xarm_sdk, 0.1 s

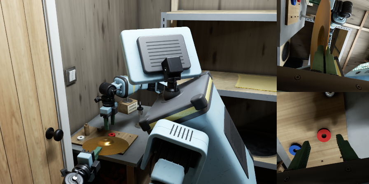R 504 -222 80, 1 -1 -100, -9 -100 1, 56. L 398 127 149, 0 -100 7, 1 7 100, 1. Base. Camera -47 956 726, 29 -90 -33, -95 -30 -2
right.set_servo_cartesian([504.0, -222.0, 80.2, 179.2, -0.4, -5.2])
right.set_gripper_position(436)
left.set_servo_cartesian([397.8, 127.1, 148.9, 85.9, 0.5, -0.2])
left.set_gripper_position(11)
base.move(0.0, 0.0, 0.0)

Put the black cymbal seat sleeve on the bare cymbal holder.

right.set_servo_cartesian([500.5, -222.6, 61.2, 179.2, -0.4, -5.2])
left.set_servo_cartesian([397.8, 126.9, 149.4, 85.6, 0.5, -0.2])
left.set_gripper_position(0)
base.move(-0.1, 0.0, 0.0)
